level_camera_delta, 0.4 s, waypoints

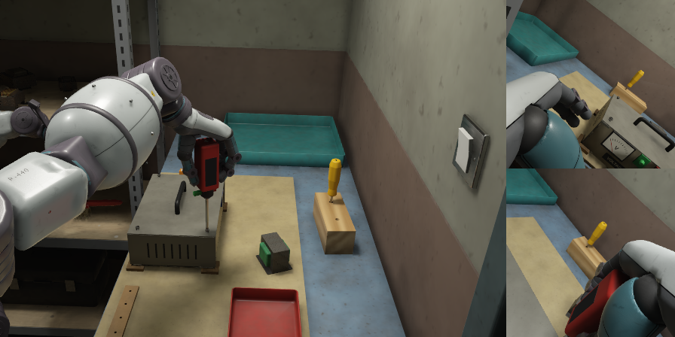R -81 494 941, 1 100 3, 86 -2 50, 35, tips 22 28 153, 34 84 154, 9 84 154. L -397 613 1231, 56 39 -73, -80 0 -60, 105, tips 21 5 153, 30 -121 155, 6 -121 154. Base. Camera 1549, 1 45 89, 100 -3 0

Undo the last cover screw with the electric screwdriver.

R501504500500499500485t503535489i498483495m499484494 L502501500500500500500t500500501m499500500 B500500500
